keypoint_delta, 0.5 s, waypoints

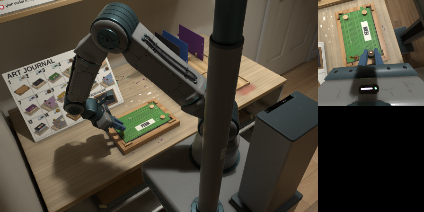R -189 772 769, 54 80 25, 42 0 -91, 19. Base. Camera 863, -4 66 75, 100 5 0

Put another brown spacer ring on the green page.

R500537500508500483492500517 B500500500
